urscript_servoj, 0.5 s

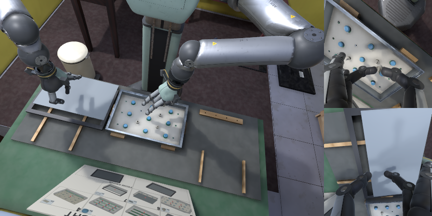R joints 112 49 -127 112 -66 6 -31, 484 -287 946, 0 0 -100, -100 0 0, 28, tips 0 -24 145, 23 101 131, 0 22 147, -23 101 131. L joints 96 38 -110 129 -65 -11 119, 404 110 925, 9 -15 -99, -51 84 -17, 8, tips 0 16 129, 23 -81 144, 0 -10 131, -23 -78 145. Torso joints 771. Base. Camera 791 114 1608, -48 -1 -88, -21 97 11
servoj([1.9617, 0.8618, -2.2149, 1.9556, -1.1597, 0.1076, -0.5360]) # right
rq_move(198) # right
set_thumb([0.000, -0.024, 0.145]) # right
set_index([0.023, 0.101, 0.131]) # right
set_middle([0.000, 0.022, 0.147]) # right
set_ring([-0.023, 0.101, 0.131]) # right
servoj([1.6831, 0.6625, -1.9224, 2.2522, -1.1426, -0.1963, 2.0841]) # left
rq_move(239) # left
set_thumb([0.000, 0.016, 0.129]) # left
set_index([0.023, -0.081, 0.144]) # left
set_middle([0.000, -0.010, 0.131]) # left
set_ring([-0.023, -0.078, 0.145]) # left
set_torso([0.771])
set_base([0.000, 0.000, 0.0000])

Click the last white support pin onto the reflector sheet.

servoj([1.9625, 0.8618, -2.2145, 1.9561, -1.1601, 0.1083, -0.5355]) # right
set_index([0.023, 0.103, 0.128]) # right
set_ring([-0.023, 0.103, 0.128]) # right
servoj([1.6532, 0.3557, -1.8688, 2.0946, -1.2304, -0.2265, 2.7117]) # left
rq_move(255) # left
set_thumb([0.000, 0.009, 0.125]) # left
set_middle([0.000, 0.001, 0.125]) # left
set_ring([-0.023, -0.079, 0.145]) # left
